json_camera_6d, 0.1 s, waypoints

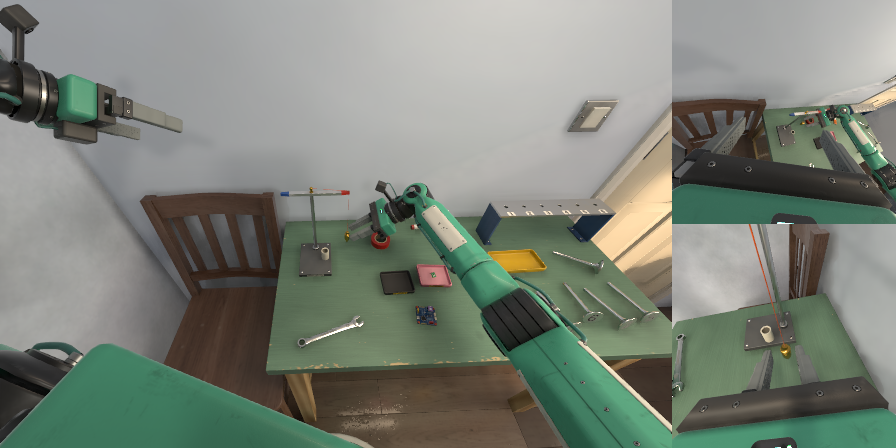R 53 23 798, -82 43 38, -3 -70 71, 33. L -308 -159 444, 45 -2 89, 89 5 -45, 110. Camera 660, 0 -71 -70
{"right": {"position": [0.053, 0.023, 0.798], "rotation": [-0.573, -0.570, -0.588, -0.031, -0.702, 0.711], "gripper": 0.033}, "left": {"position": [-0.308, -0.159, 0.444], "rotation": [0.033, -0.999, -0.036, 0.892, 0.046, -0.449], "gripper": 0.110}}

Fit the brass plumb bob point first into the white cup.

{"right": {"position": [0.040, 0.027, 0.800], "rotation": [-0.580, -0.565, -0.587, -0.027, -0.706, 0.707], "gripper": 0.033}, "left": {"position": [-0.308, -0.159, 0.444], "rotation": [0.034, -0.999, -0.037, 0.892, 0.047, -0.449], "gripper": 0.110}}
